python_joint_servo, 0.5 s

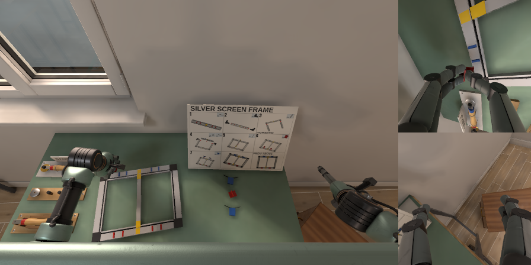R joints -47 60 126 -7 -64 -162, 336 -484 153, 50 -46 -73, -77 -63 -13, 126, tips 0 -75 146, 12 74 147, -12 74 147. L joints -9 21 102 15 -75 -6, 444 358 62, 31 8 -95, -94 19 -29, 0, tips 0 8 145, 12 -6 146, -12 -7 146. Torso joints 871. Base. Head 0 56. Camera 123 0 801, 56 0 -83, 0 -100 0
right.servo_j([-0.821, 1.049, 2.200, -0.129, -1.124, -2.832])
right.gripper.move(0.126)
right.move_thumb(0.000, -0.075, 0.146)
right.move_index(0.012, 0.074, 0.147)
right.move_middle(-0.012, 0.074, 0.147)
left.servo_j([-0.152, 0.368, 1.774, 0.261, -1.302, -0.099])
left.gripper.move(0.000)
left.move_thumb(0.000, 0.008, 0.145)
left.move_index(0.012, -0.006, 0.146)
left.move_middle(-0.012, -0.007, 0.146)
torso.move(0.871)
base.move(0.000, 0.000, 0.000)
head.move(0.002, 0.978)

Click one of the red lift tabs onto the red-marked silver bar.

right.servo_j([-0.817, 1.045, 2.199, -0.126, -1.125, -2.838])
left.servo_j([-0.620, 0.386, 2.131, 0.109, -1.091, 0.256])
left.move_thumb(0.000, -0.011, 0.134)
left.move_index(0.012, 0.009, 0.138)
left.move_middle(-0.012, 0.007, 0.139)
